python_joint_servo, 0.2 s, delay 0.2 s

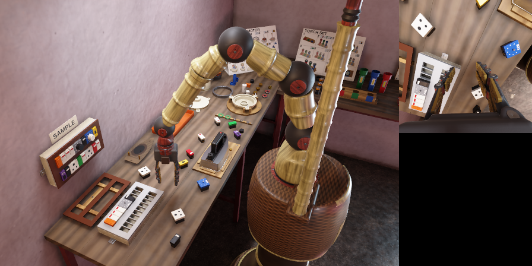R joints -19 16 36 97 0 30 -97, 521 169 101, 1 1 -100, -90 -44 -1, 58. Torso joints 262. Base. Camera -47 1026 1122, 35 -72 -61, -90 -44 0
arm.servo_j([-0.329, 0.272, 0.629, 1.699, 0.002, 0.522, -1.697])
arm.gripper.move(0.058)
torso.move(0.262)
base.move(0.000, 0.000, 0.000)

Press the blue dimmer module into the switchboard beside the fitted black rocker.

arm.servo_j([-0.202, 0.071, 0.705, 1.952, 0.006, 0.404, -2.177])
